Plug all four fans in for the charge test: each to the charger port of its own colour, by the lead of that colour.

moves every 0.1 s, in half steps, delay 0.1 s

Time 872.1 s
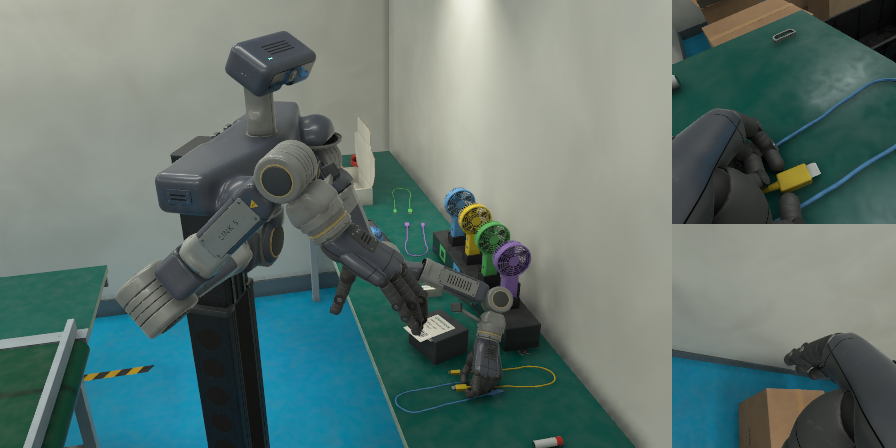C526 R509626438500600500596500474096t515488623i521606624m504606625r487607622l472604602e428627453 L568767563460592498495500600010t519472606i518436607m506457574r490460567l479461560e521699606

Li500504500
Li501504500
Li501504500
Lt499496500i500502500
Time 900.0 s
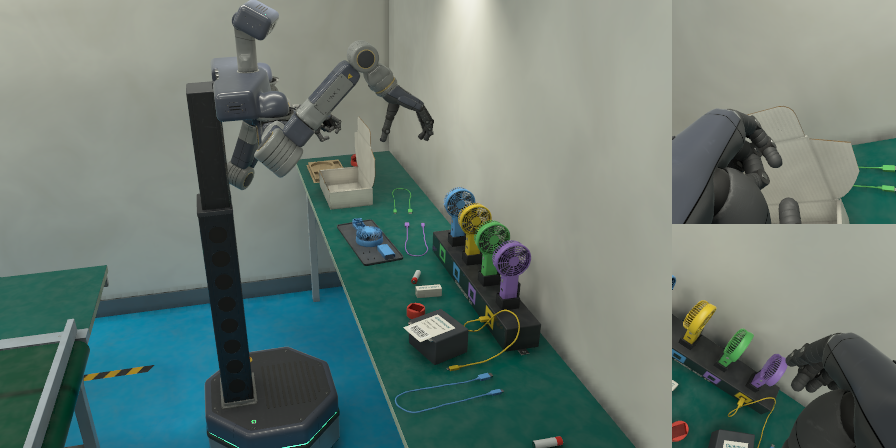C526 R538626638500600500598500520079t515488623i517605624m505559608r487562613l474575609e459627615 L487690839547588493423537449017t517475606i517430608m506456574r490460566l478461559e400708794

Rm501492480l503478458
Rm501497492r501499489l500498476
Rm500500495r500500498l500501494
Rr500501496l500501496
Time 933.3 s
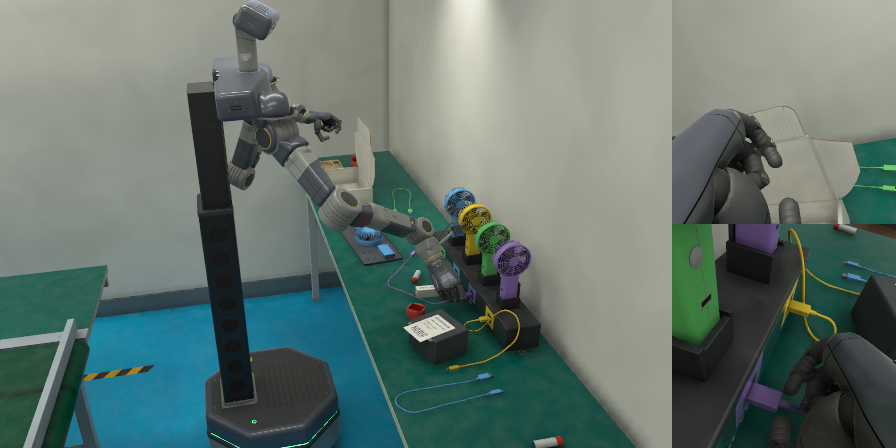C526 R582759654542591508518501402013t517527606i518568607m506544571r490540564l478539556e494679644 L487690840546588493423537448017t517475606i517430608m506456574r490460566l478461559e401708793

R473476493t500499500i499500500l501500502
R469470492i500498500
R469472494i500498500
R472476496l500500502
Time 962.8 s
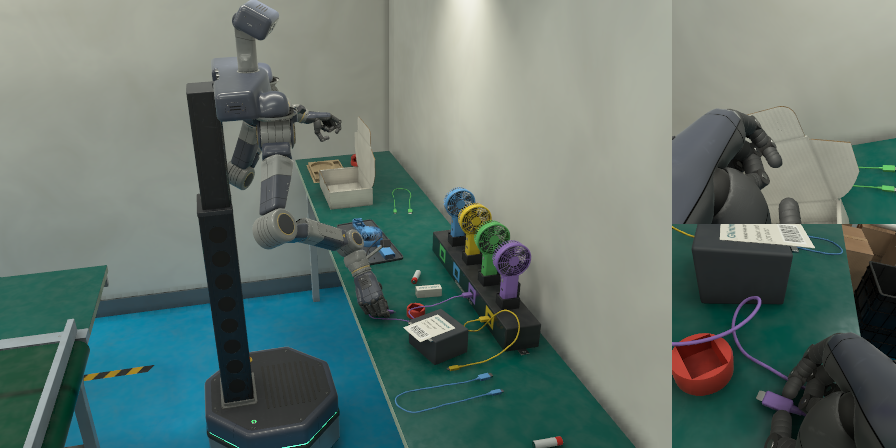C526 R526765647544590501503500400004t518533606i518562607m506543574r490541565l479539559e450685630 L487690839547588493423537449017t517475606i517430608m506456574r490460566l478461559e400708793

R498494513t501504498i501496498l500500499
R499500513t500503500i500498500l500499500
R498500509t501504498i501495498m500500499r500500499l500500499
Rt500500501i500500501m500500501r499500500l500500501
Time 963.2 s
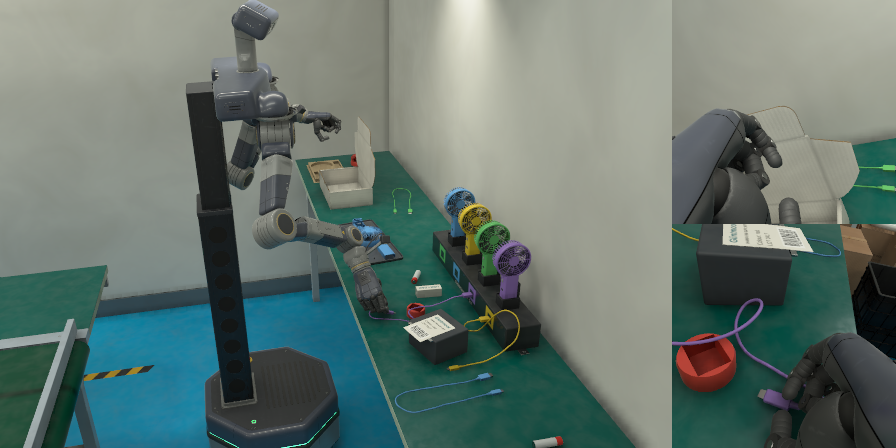C526 R526763650544590501503500400002t518535606i518560607m506543574r490540566l479539559e450686631 L487690839547588493423537449017t517475606i517430608m506456574r490460566l478461559e400708793

Rt500503499i501496499m500500499r500500499l500500499
Rt499498501i499501501m500500501r500500501l500500501
hold
Rt500498501
R499500498t500496501i499504501
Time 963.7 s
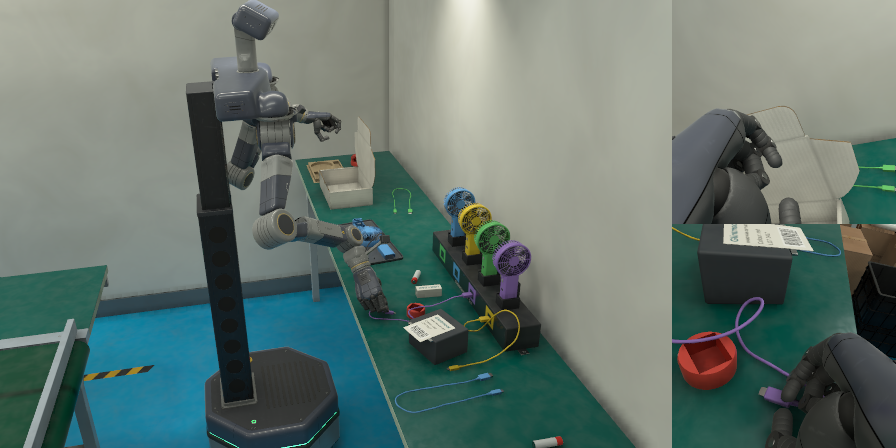C526 R526763650544590501503500400001t517535606i518559607m506543574r490540566l478539560e450686631 L487690839547588493423537449017t517475606i517430608m506456574r490460566l478461559e400708793

R498498494501504502500
R499498488500506506500i500503500
R498500486500506506500
R498504486500506506500
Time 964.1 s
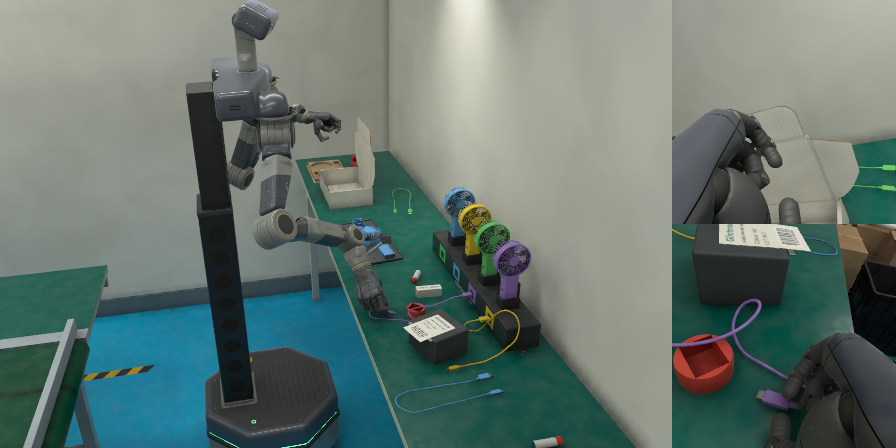C526 R526763649542591500501500400006t517531607i518562608m506543574r490540566l478539560e451686631 L487690839547588493423537449017t517475606i517430608m506456574r490460566l478461559e400708793

R498506492
R499506498
R498508501
R498512501
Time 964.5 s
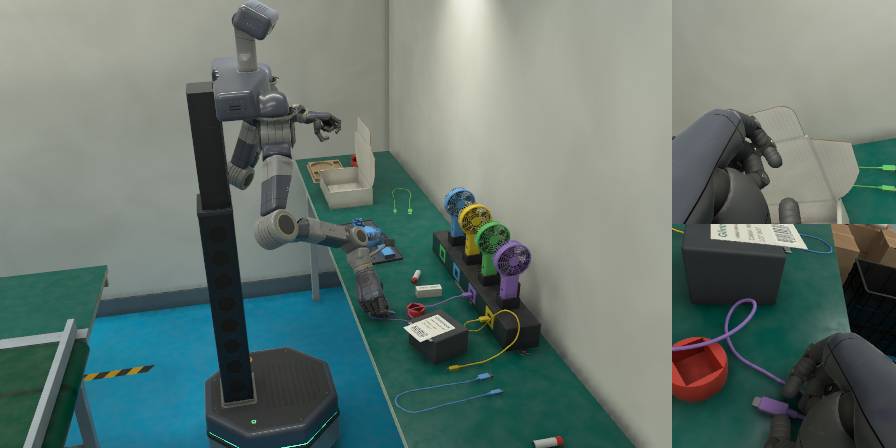C526 R526765647539592499498500400007t517531607i518563608m506543574r490540566l478539560e451686631 L487690839547588493423537449017t517475606i517430608m506456574r490460566l478461559e400708793

R498514501
R498512501
R498510501
R498510501
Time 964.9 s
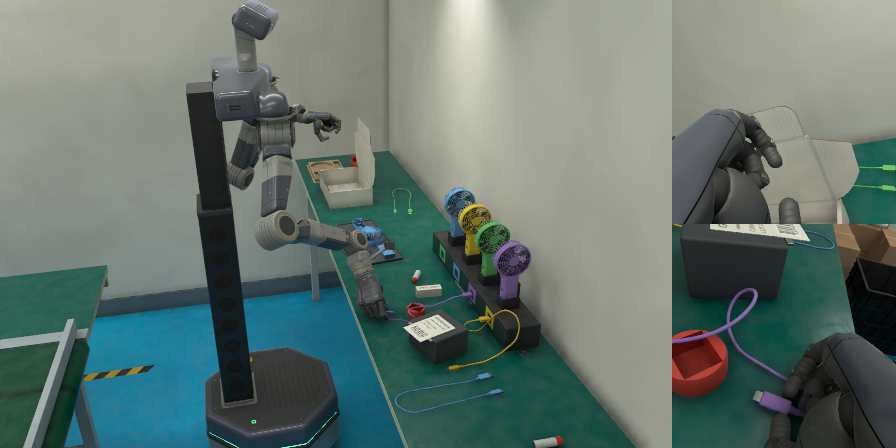C526 R526767647540592499498500400007t518531606i518563608m506543574r490540566l478539560e451687632 L487690839547588493423537449017t517475606i517430608m506456574r490460566l478461559e400708793

R500510500
hold
Ri499499501
hold
hold
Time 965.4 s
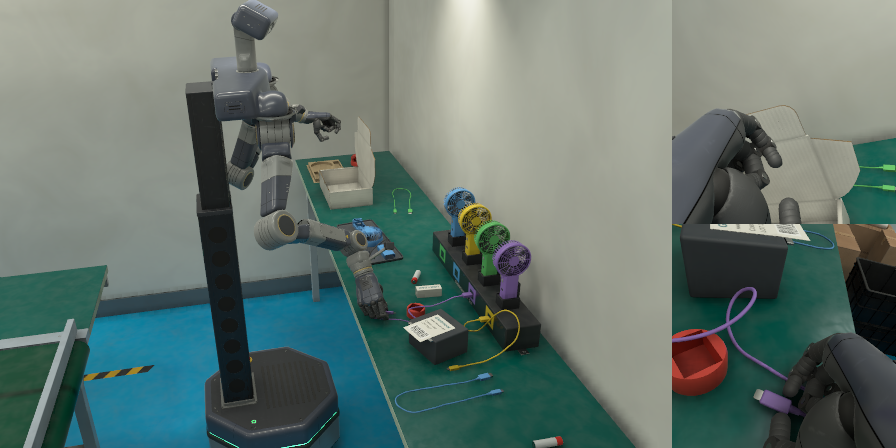C526 R526767647540592499498499400007t518531606i518563607m506543574r490540566l478539560e451687632 L487690840547588493423537449017t517475606i517430608m506456574r490460566l478461559e400708793

R498508501492500500500
R499506502482500501500e523514514
R499504502478502502500t498499502
R500504500478500502500t498503502i500495500
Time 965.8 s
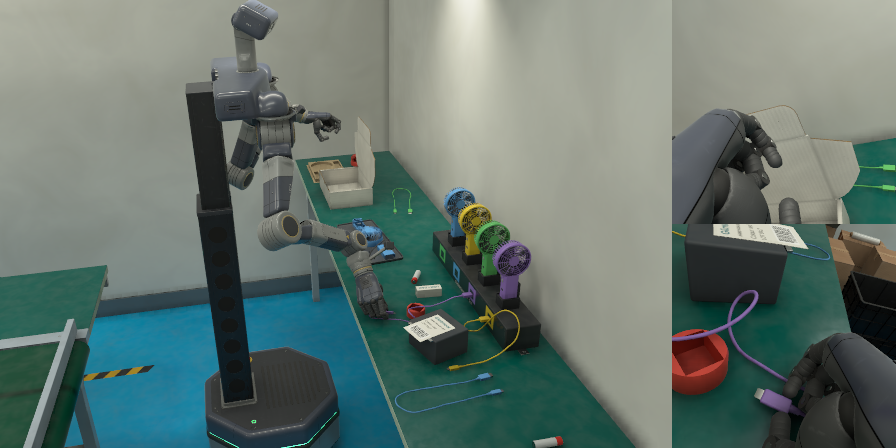C526 R526767647539592491498491400006t519532605i518563608m506543574r490540566l478539560e453689633 L487690839547588493423537449017t517475606i517430608m506456574r490460566l478461559e400708793

R500504500485500500500t499503502i501494500
Rt499503501i501494499
Rt499499500i500498498
R498508494t500501499i501496497m500500498r500500498l501500498
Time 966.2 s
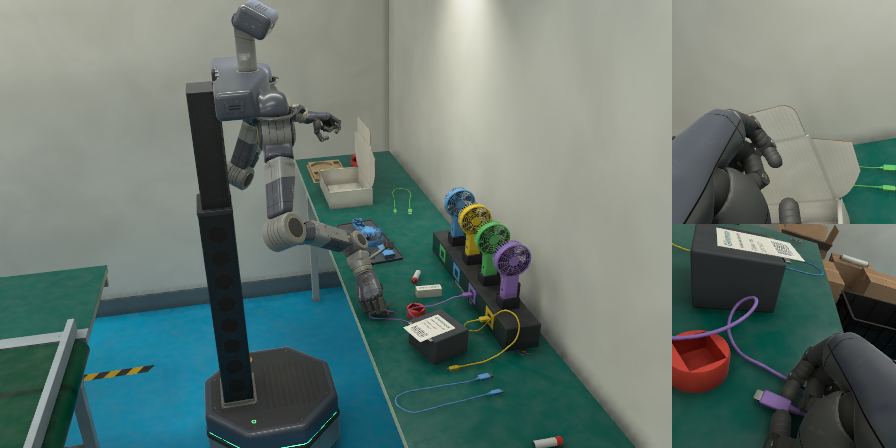C526 R526766647539591484498483401002t518534606i518559609m506543574r490540566l478539560e456691636 L487690840547588493423537449017t517475606i517430608m506456574r490460566l478461559e400708793

Rt500504499i501494497m500500497r500500497
Rm500500497l501500497
Rm500500497r500500497l501500497
Rm500500497r500500497
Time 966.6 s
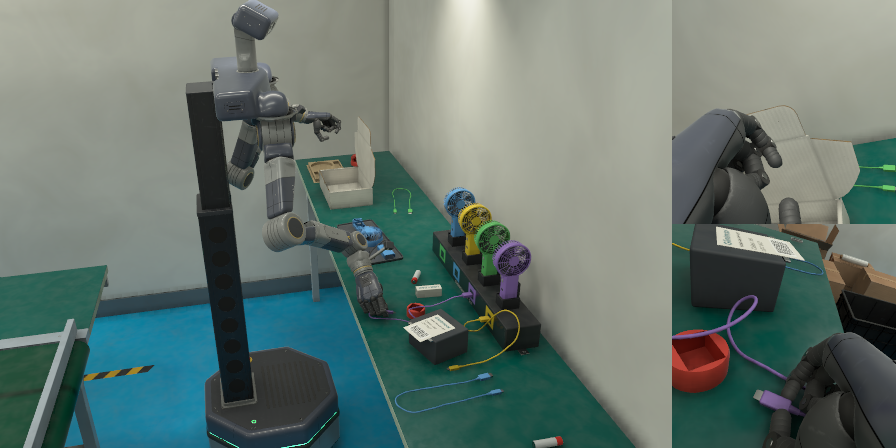C526 R526767647539591484498483401001t519534605i518558608m506543571r490540563l479539557e456691636 L487690840547588493423537449017t517475606i517430608m506456574r490460566l478461559e400708793

Rm500500497r500500497l500500498
Rm500500497r500500497l500500498
hold
Rm500500497r500501497l500501498
hold
